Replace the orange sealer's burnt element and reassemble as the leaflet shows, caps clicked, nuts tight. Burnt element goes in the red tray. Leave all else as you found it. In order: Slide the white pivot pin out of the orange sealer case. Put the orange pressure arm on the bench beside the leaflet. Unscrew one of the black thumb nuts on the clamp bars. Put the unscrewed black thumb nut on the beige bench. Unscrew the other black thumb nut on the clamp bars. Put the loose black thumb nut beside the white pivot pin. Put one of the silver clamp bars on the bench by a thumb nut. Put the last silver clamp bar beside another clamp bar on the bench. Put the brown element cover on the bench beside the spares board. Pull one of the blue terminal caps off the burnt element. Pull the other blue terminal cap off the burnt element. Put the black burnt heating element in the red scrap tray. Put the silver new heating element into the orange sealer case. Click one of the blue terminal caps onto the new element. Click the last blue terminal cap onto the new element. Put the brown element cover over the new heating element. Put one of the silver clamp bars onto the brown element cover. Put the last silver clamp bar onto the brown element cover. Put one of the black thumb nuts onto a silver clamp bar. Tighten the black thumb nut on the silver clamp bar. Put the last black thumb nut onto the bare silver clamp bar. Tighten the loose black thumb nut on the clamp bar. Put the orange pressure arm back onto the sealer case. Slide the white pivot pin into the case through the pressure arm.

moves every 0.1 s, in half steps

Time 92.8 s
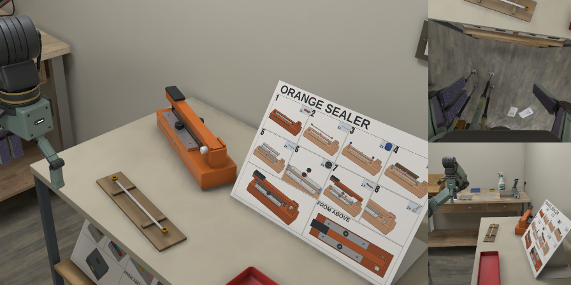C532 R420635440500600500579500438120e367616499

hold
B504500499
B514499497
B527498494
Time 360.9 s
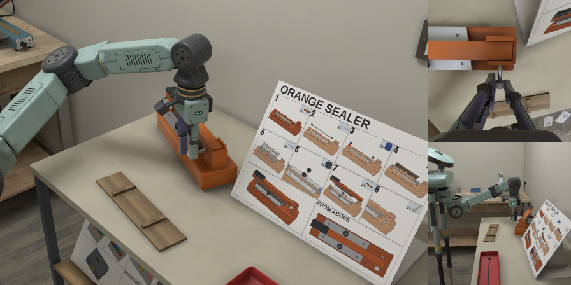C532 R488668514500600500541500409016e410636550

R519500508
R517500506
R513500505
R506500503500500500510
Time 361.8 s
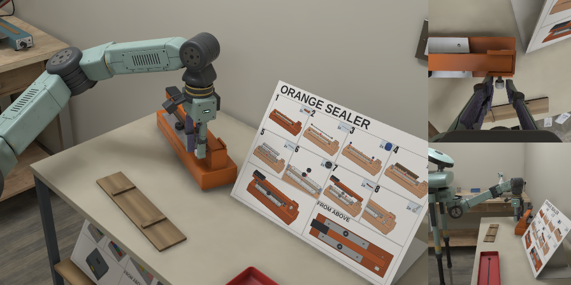C532 R491668515500600500541500409025e412636548

R485500493
R473500489
R470500499
R475502510
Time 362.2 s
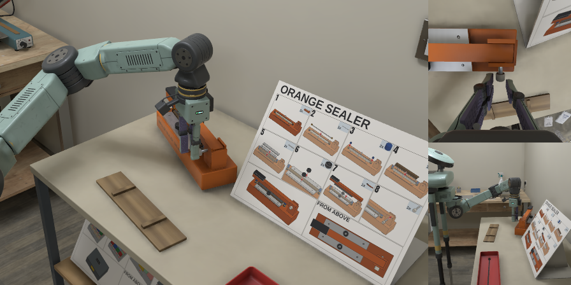C532 R487668514501600500541500409025e409636550

R488502517
R502500518
R511500515
R517500510
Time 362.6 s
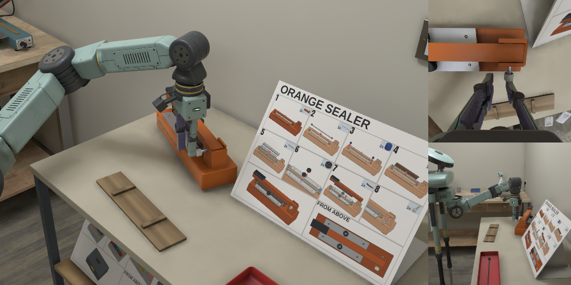C532 R486668518501600500541500409025e407637551

R517500508
R515500507
R510500503
R506500501
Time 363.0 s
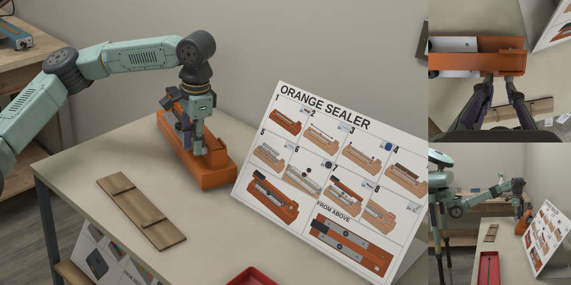C532 R489668519500600500541500409025e409637550

hold
hold
hold
R500482500
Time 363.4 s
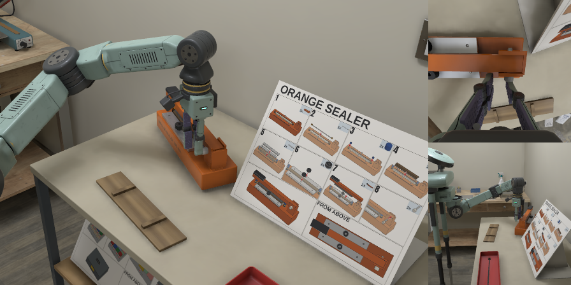C532 R490668520500600500541500409025e410637550

R498462500
R490448497
R477444492
R458440484
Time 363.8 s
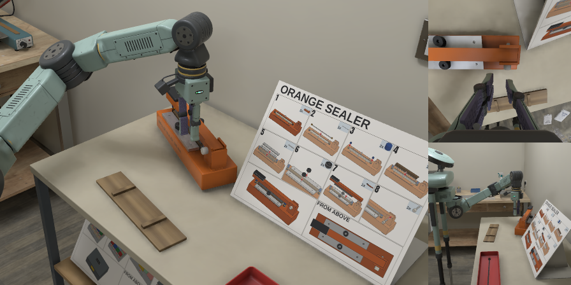C532 R486656518501600500541500409025e409632548

R442440479500502502540
R436440478500502502540
R438442478500500500540e462464498
R446452481500500500540e466468497
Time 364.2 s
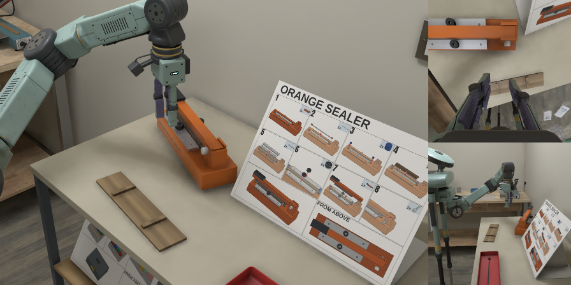C532 R474645514501600500540500409037e401624548

R456460484498500502540e471474495
R469472489498500502540e477478494
R479482492500500502535e485484495
R489490495e492492497
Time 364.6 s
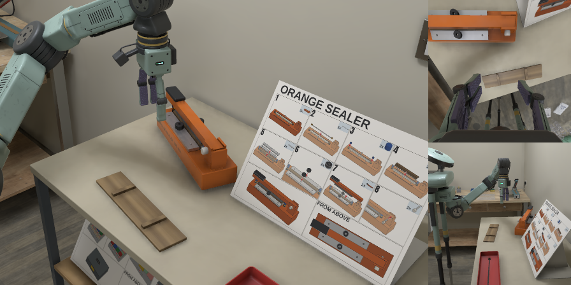C532 R466638511500600500540500409077e395620547

hold
hold
hold
hold
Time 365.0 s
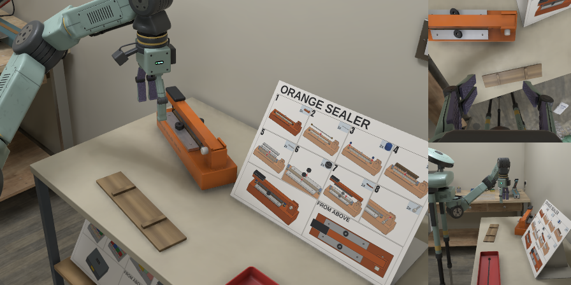C532 R466638511500600500540500409090e395619547

hold
hold
hold
hold
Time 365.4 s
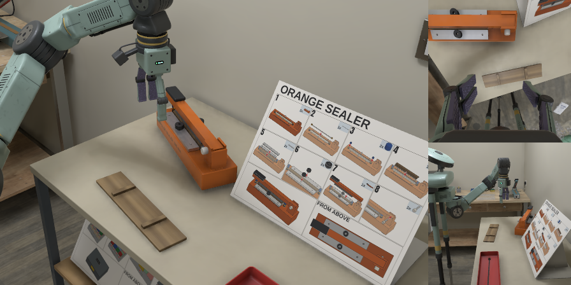C532 R466638511500600500540500409090e395619547

hold
hold
hold
hold
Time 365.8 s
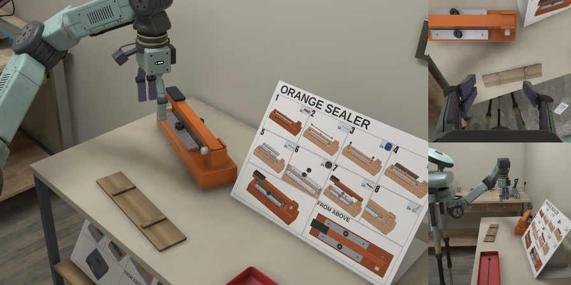C532 R466638511500600500540500409090e395619547

done
